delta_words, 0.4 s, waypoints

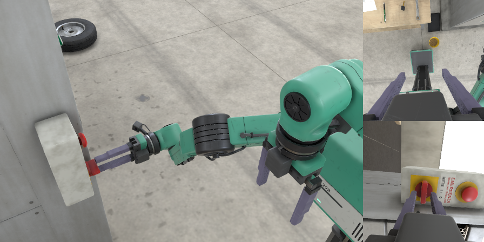R -223 783 626, -87 -2 -50, 2 -100 1, 30. L 173 524 347, 0 100 0, -49 0 87, 80. Camera 1902, 0 70 71, 100 -1 0

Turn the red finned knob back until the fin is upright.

R left 16 near 9 tipaway 0 L right 2
